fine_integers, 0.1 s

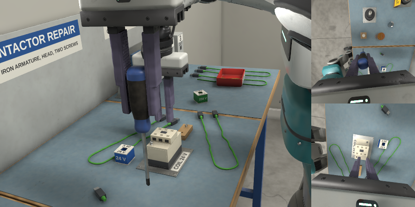R 424 -4 110, -1 0 -100, 99 -17 -1, 21. L 368 318 287, 1 0 -100, 100 -5 1, 29. Base. Camera 218 734 478, 27 -88 -40, -96 -26 -7
42383,-365,10954,-24035,-20215,113,2079,36821,31786,28734,22749,21620,73,2885,0,0,0

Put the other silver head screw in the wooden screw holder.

43598,4275,10854,-24048,-20189,-19,2079,36811,31795,28759,22740,21611,53,0,2,-1,0
